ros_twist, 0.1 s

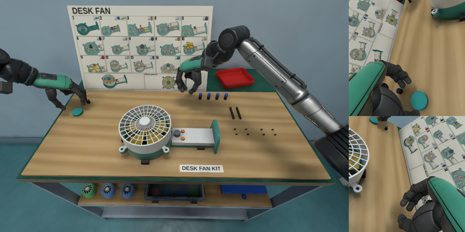R 583 -46 117, -1 1 -100, 56 83 0, 14, tips 16 34 122, 23 63 124, 6 62 124, -10 40 64, -21 39 57. L 567 382 60, 0 0 -100, -49 87 0, 51, tips 14 -14 125, 23 -80 126, 6 -80 126, -10 -40 66, -22 -39 59. Base. Head 0 40. Camera 149 0 469, 66 0 -75, 0 -100 0

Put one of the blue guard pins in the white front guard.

right_twist: {linear: {x: 0.143, y: -0.132, z: -0.062}, angular: {x: -0.03, y: -0.01, z: -1.01}}
right_gripper: {position: 0.025}
right_thumb: {thumb_x: 0.000, thumb_y: 0.000, thumb_z: 0.000}
right_index: {index_x: 0.000, index_y: 0.000, index_z: 0.000}
right_middle: {middle_x: 0.000, middle_y: 0.000, middle_z: 0.000}
right_ring: {ring_x: 0.000, ring_y: 0.000, ring_z: 0.000}
right_little: {little_x: 0.000, little_y: 0.000, little_z: 0.000}
left_twist: {linear: {x: 0.000, y: 0.000, z: 0.000}, angular: {x: 0.00, y: 0.00, z: 0.00}}
left_gripper: {position: 0.051}
left_thumb: {thumb_x: 0.000, thumb_y: 0.000, thumb_z: 0.000}
left_index: {index_x: 0.000, index_y: 0.000, index_z: 0.000}
left_middle: {middle_x: 0.000, middle_y: 0.000, middle_z: 0.000}
left_ring: {ring_x: 0.000, ring_y: 0.000, ring_z: 0.000}
left_little: {little_x: 0.000, little_y: 0.000, little_z: 0.000}
cmd_vel: {linear: {x: 0.000, y: 0.000}, angular: {z: 0.00}}
head: {pan: 0.00, tilt: 0.00}
